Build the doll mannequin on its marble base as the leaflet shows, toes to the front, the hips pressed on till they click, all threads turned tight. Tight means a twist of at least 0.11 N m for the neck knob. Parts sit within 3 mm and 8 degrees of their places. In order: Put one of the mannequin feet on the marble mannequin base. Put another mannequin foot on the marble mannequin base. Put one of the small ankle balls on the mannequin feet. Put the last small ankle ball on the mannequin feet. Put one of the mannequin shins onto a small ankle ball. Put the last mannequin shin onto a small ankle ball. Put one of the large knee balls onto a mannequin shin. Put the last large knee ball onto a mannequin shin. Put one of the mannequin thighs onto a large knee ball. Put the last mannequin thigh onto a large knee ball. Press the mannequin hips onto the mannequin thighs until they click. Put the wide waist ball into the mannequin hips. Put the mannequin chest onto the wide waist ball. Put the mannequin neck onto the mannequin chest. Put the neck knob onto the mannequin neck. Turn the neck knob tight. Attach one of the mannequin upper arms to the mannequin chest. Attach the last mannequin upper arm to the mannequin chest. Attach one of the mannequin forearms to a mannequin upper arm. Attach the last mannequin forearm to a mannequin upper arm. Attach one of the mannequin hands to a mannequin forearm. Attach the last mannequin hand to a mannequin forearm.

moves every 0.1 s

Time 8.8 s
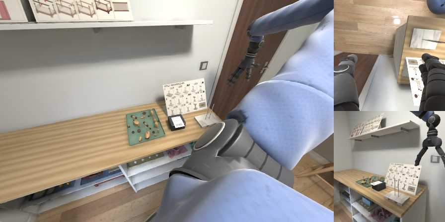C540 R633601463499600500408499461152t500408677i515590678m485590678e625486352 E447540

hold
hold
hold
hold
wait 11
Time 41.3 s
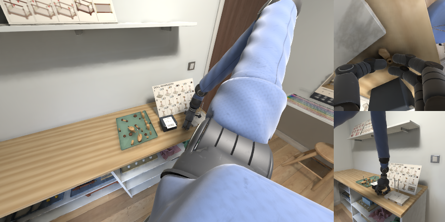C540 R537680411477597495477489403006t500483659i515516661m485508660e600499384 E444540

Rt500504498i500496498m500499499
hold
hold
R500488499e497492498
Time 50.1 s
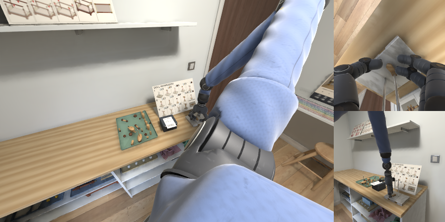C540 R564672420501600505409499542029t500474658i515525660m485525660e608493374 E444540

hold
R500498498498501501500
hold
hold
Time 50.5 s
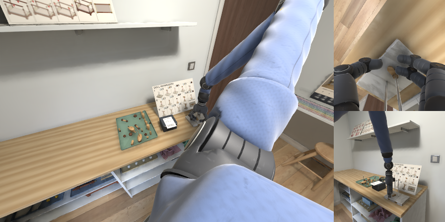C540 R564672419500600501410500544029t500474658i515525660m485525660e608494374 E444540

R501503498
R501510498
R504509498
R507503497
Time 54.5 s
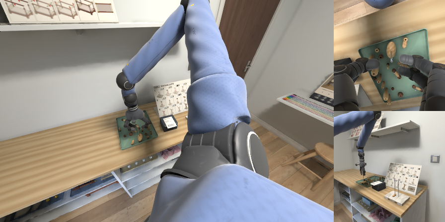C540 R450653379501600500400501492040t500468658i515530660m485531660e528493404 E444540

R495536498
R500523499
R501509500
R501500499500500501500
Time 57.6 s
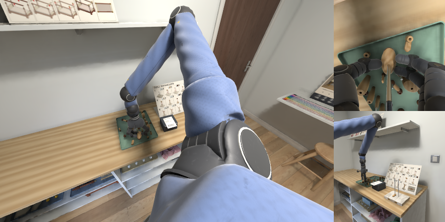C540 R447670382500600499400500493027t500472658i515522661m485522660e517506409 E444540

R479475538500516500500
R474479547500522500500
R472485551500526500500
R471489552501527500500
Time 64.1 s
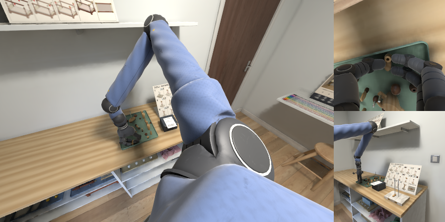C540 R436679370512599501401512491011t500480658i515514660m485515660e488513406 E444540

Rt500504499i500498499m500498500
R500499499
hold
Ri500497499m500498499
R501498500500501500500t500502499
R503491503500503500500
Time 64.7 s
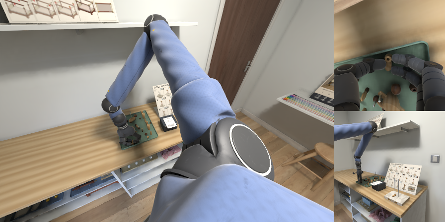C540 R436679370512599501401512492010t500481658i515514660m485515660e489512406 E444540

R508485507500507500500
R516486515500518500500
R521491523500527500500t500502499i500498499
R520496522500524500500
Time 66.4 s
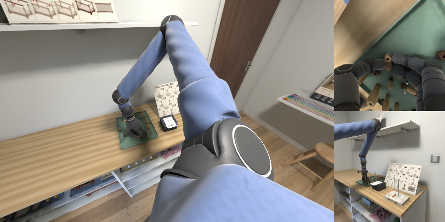C540 R446677382516599495407516532010t500481659i515514660m485514660e504513410 E444540

R499507499
R501503499t500501500i500499500m500499500
Rt500499500i500501500m500501500
Rt500497500i500502500m500502500
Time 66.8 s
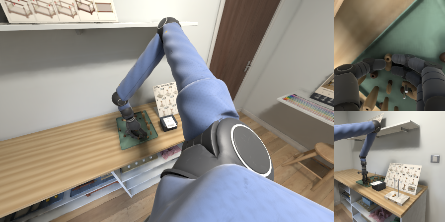C540 R446679382517598495407517532011t500481659i515514660m485515660e503515410 E444540

Rt500496500i500504500m500504500
Rt500495500i500505500m500505500
Rt500497500i500507500m500506500
hold
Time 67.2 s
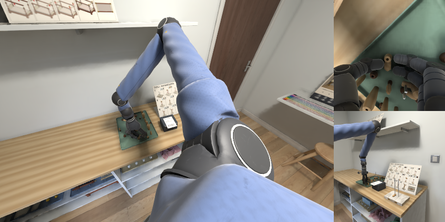C540 R446679382517598495407517532021t500476659i515519660m485520660e503515410 E444540

Rm500503500
hold
hold
hold
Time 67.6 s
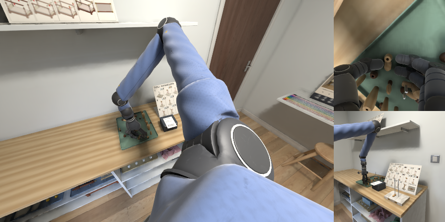C540 R446679382516598495407517532024t500476659i515523660m485522660e503515410 E444540

R500492498500495501500
R500486497501489502500t500502500i500499500
R501485494501479505500i500498500m500499500
R501487493501469507500e518492501
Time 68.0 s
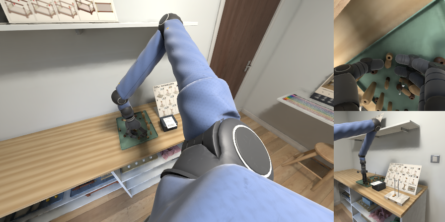C540 R446675381513599498402513515023t500477659i515522660m485522660e506511409 E444540

R502488492500464508500i500499500
R502490492499466508500m500499500
R502496492499476506500
R501502493499486503500
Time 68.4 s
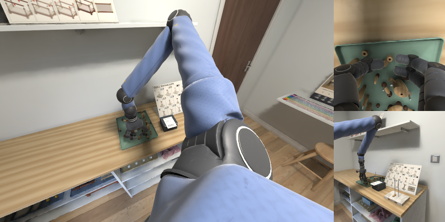C540 R446672378501600501405502467021t500478659i515521660m485521660e514509410 E444540

R500503494499493501500
hold
hold
hold
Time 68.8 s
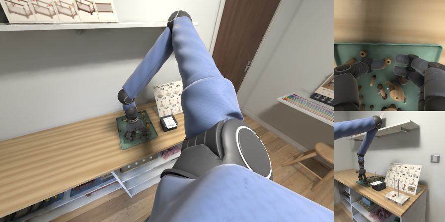C540 R446673377501600500408500461021t500478659i515521660m485521660e515509410 E444540

R501506499
R501512498500501500500
R501513498
R500511499
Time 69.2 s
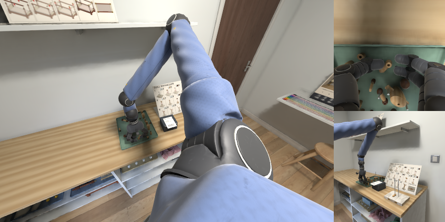C540 R446678377501600500407500462021t500478659i515521660m485521660e513512411 E444540

R501506499
hold
hold
Rt500504500i500496500m500496500
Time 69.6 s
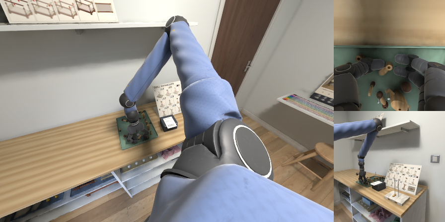C540 R447680377501600500407500462021t500478659i515521660m485521660e512514411 E444540

Rt500505500i500495500m500495500
Ri500495500m500495500
Rt500504500i500495500m500495500
Rt500503500i500495500m500495500
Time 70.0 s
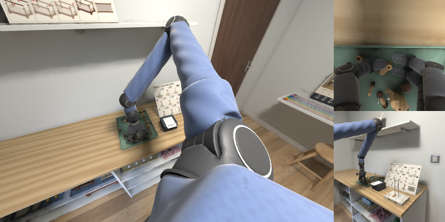C540 R446680377501600500407500462011t500482659i515516660m485516660e512514411 E444540

Rt500498500i500495500m500499500
Ri500495500m500500499
Ri500495500
Rt500502499i500500499m500498499
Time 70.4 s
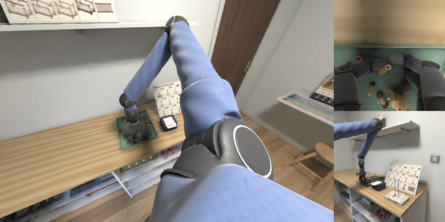C540 R446680377500600500407500462009t500481659i515510660m485515660e512514411 E444540

Rt500504498i500500498m500497499
Rt500504500i500498500m500497500
Rt500502499i500499500m500499499
Rt500503499i500498500m500498499
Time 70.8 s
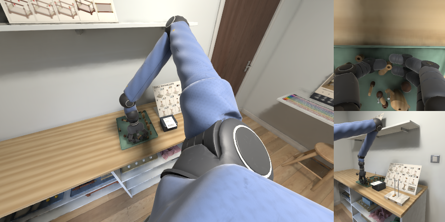C540 R446679377500600500407500462007t500482659i515508660m485516660e512514411 E444540

hold
Ri500498500m500496499
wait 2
R501488500
R505476501500501500500
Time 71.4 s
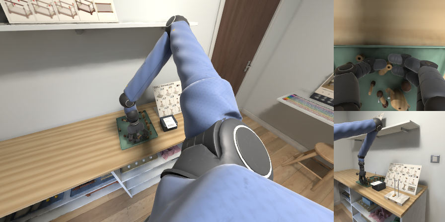C540 R447678377500600500407500462006t500482659i515506659m485516661e513512411 E444540

R516465506500505500500
R527460510500510500500
R534464514500514500500
R538472516500517499500
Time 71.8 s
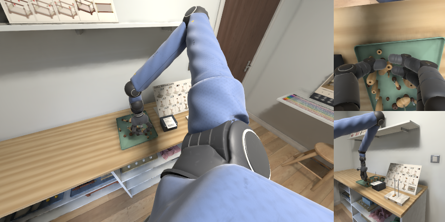C540 R457662382499600500403499475006t500482659i515506659m485516661e536506409 E444540

R538479516500518499500
R535484514500517499500
R533487514501517499500e552517494
R531489513501516498500e549519494
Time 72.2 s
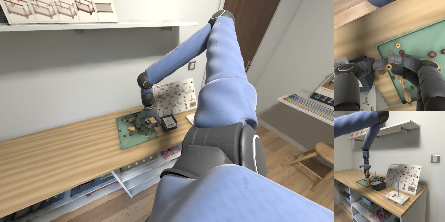C540 R472655389499600499400499502006t500482659i515506659m485516661e563511406 E444540

R526491510500513498500e537517494
R520494507500511499500
R517495506501510499500
R516495506501510498500
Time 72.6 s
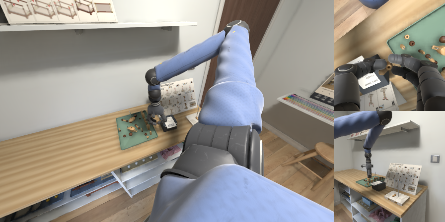C540 R481652393499600499402499519006t500482659i515506659m485516661e578518403 E444540

R516494506501510499500e527525495
R517494506501509499500e533535495
R517495505500509499500e525528495
R514495505500509499500e516509494
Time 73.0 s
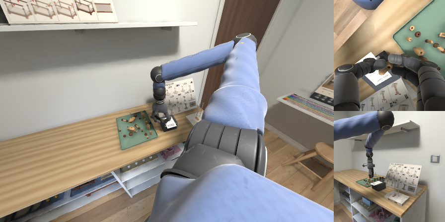C540 R488651396499600499406500534006t500482659i515506659m485516661e590530401 E444540

R513495505501508499500e512492492
R513495504501508499500e510484491
R513495504500508499500e509480491
R513495505500508500500e505476490
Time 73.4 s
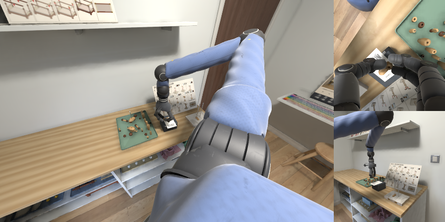C540 R494649399500600500411500545006t500482659i515506659m485516661e595524397 E444540

R514494505500509500500e504473489
R514494505501509500500m500496497e504476489
R516494506501510500500e509478487
R525492510500516500500
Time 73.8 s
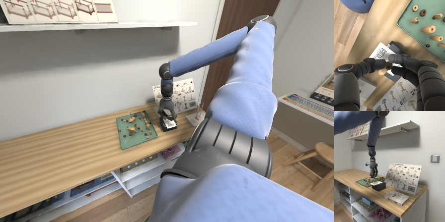C540 R501647402500600500418500557006t500482659i515506659m485515660e597512392 E444540

R534488514500522500500
R541486517500525500500
R548485519500530500500
R552484522501533500500
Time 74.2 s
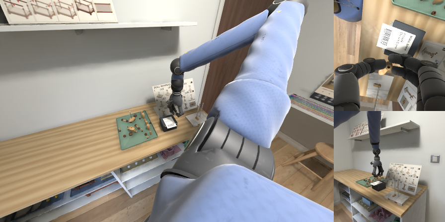C540 R518642410500600500447500585006t500482659i515506659m485516660e605498379 E444540

R554484523501533500500
R554484523500532500500
R554484523500531500500
R555484523500530499500e512485476
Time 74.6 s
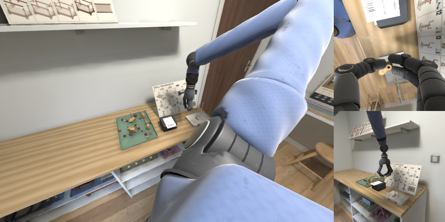C540 R542636421500600500494500600006t500482659i515506659m485516660e614488365 E444540

R554484523500527499500e509488480
R553485523501524499500e510492483
R553487523501521499500e509496487
R548491520500517499500
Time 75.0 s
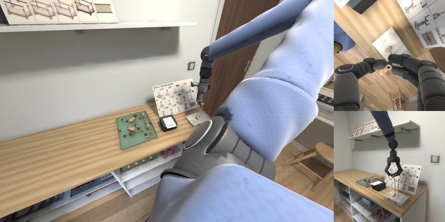C540 R566630432500600499531500595006t500482659i515506659m485516660e619483355 E444540

R535497514500510499500
R521501508501505499500
R508501503
hold
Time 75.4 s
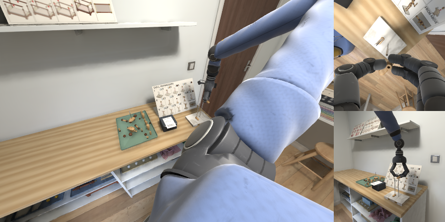C540 R576630436501600499542500591006t500482659i515506659m485516660e620483354 E444540

hold
hold
R500498499
hold
R499498499
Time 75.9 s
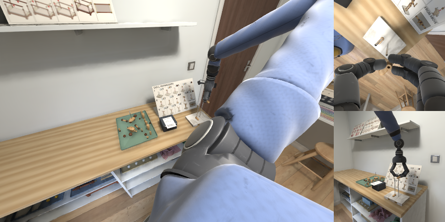C540 R576630437501600500541500591006t500482659i515506659m485516660e620483354 E444540

hold
hold
hold
R491501500499500501500
R483504500498499502500
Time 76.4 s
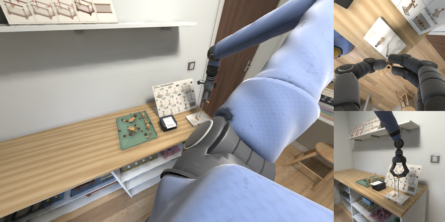C540 R574630437500600499541501591006t500482659i515506659m485516660e619484355 E444540

R487505500498499502500
R495504499
R499503499
R500502498
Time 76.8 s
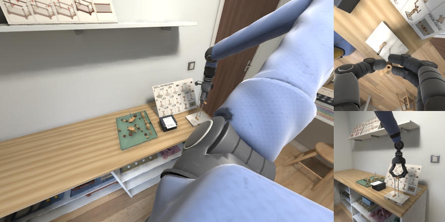C540 R571633437499600497540503591006t500482659i515506659m485516660e619486357 E444540

R500502498
R500501499
R500501499
R500501499
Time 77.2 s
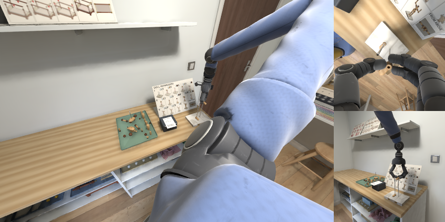C540 R571634437499600497540503591006t500482659i515506659m485516660e619487358 E444540

hold
hold
R500499498
hold
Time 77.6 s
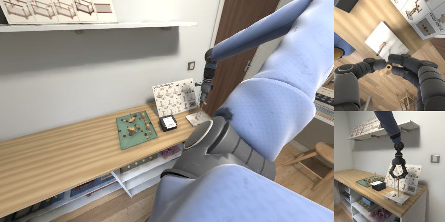C540 R571635437499600497540503591006t500482659i515506659m485516660e619487358 E444540

hold
hold
R500501499500501502500
R500505499501501505500
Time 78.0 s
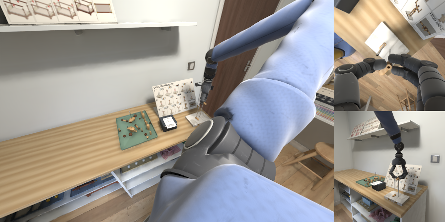C540 R571636437496600497541504591006t500482659i515506659m485516660e620488358 E444540

R500508499502500506500
R501509498503500507500
R501511498504500509500
R501514498506500512500
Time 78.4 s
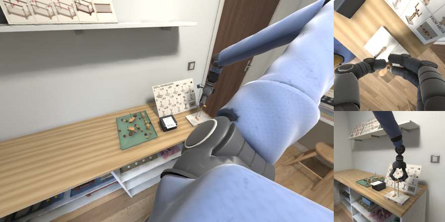C540 R571641437484599502540505591006t500482659i515506659m485516660e626492354 E444540

R502515497507500515500
R503515497508501516500
R503515497508501517500
R502516497508500518500
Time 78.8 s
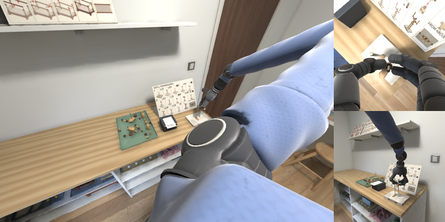C540 R571648437461591513540504592005t500483659i515506659m485516660e638500343 E444540

R502516497508500517500
R502516497508501516500
R502517497507501515500
R502517497506500512500
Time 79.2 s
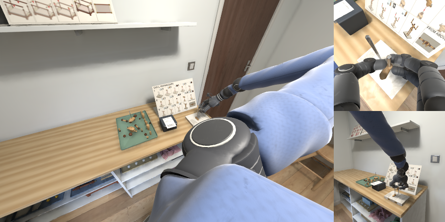C540 R571656437441578522539504592006t500483659i515506659m485516660e648514335 E444540

R501517497504500508500
R500517498502500504500
R499517499
R499517499
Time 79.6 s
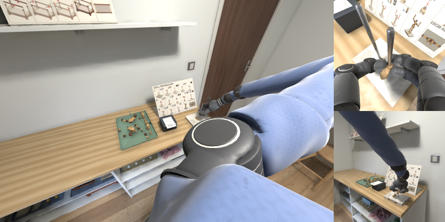C540 R571663437437574524539504592006t500483659i515506659m485516660e651522335 E444540

R499517498
R500516498
R500515498500500500500
R499513498m500496499
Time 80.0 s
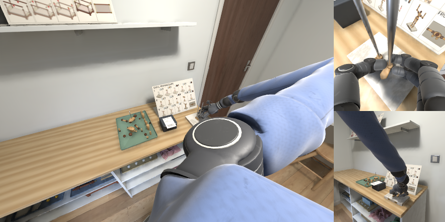C540 R571671437437574524539503592006t500483659i515506660m485517660e650526338 E444540

R499507498t500501500m500499500
Rt500499500i500501500m500501500
Rt500497500i500502500m500502500
Rt500496500i500504500m500503500
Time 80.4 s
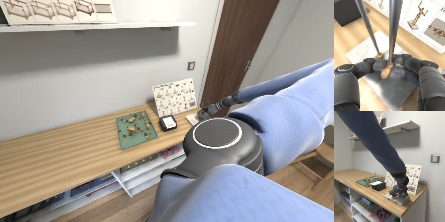C540 R571672436437574524539504592009t500482659i515508660m485518661e650527338 E444540

Rt500495500i500505500m500504500
Rt500496500i500514500m500507499
Ri500511500m500507499
R499499500
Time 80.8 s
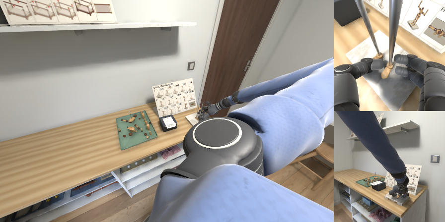C540 R571672436437574524539504592022t500477658i515520660m485525660e650527338 E444540

Rm500501500
Rm500498500
hold
hold
Rm500497500
hold
R499499500
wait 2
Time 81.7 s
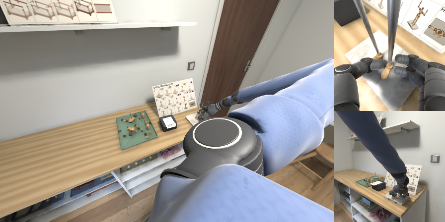C540 R571672436437574524539504592022t500477659i515521660m485521660e650528339 E444540

R499499499
hold
R500498500t500497500i500503500m500504501
R507493500501497499500
R515488501503492497500i500503500
R521490507508482492500m500501500
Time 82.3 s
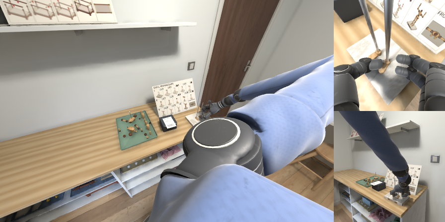C540 R576669437437575521530499595027t500474659i515524660m485525660e649525339 E444540

R522496512512473489500
R508499513513472490500
R494500511511478493500
R491499506506488496500
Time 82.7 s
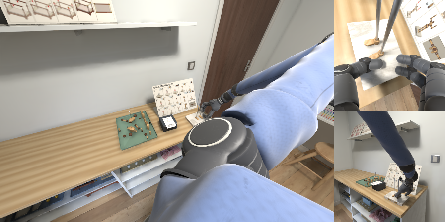C540 R579669442441580512493480598028t500474659i515525660m485525660e641517349 E444540

R497498502502496499500
hold
hold
R499504499
